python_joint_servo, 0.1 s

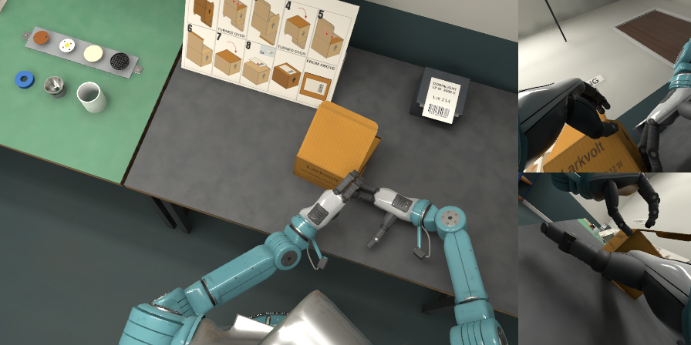R joints 39 18 -42 54 105 -52 -90, 511 -58 815, 11 44 -89, 22 86 46, 54, tips 119 18 57, 22 87 125, 3 87 125. L joints 9 12 -42 92 52 24 -42, 497 -3 953, 84 -40 -38, -34 16 -93, 30, tips 15 -25 125, 21 -69 125, 4 -70 125. Torso joints 369. Base. Camera 90 83 2102, 30 11 -95, 32 -95 0
right.servo_j([0.675, 0.311, -0.739, 0.940, 1.835, -0.916, -1.577])
right.gripper.move(0.054)
right.move_thumb(0.119, 0.018, 0.057)
right.move_index(0.022, 0.087, 0.125)
right.move_middle(0.003, 0.087, 0.125)
left.servo_j([0.156, 0.204, -0.728, 1.598, 0.911, 0.415, -0.737])
left.gripper.move(0.030)
left.move_thumb(0.015, -0.025, 0.125)
left.move_index(0.021, -0.069, 0.125)
left.move_middle(0.004, -0.070, 0.125)
torso.move(0.369)
base.move(0.000, 0.000, 0.000)

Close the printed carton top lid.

right.servo_j([0.679, 0.296, -0.734, 0.902, 1.838, -0.923, -1.604])
right.move_index(0.021, 0.086, 0.125)
right.move_middle(0.004, 0.087, 0.125)
left.servo_j([0.174, 0.237, -0.742, 1.596, 0.912, 0.419, -0.700])
left.move_thumb(0.015, -0.024, 0.124)
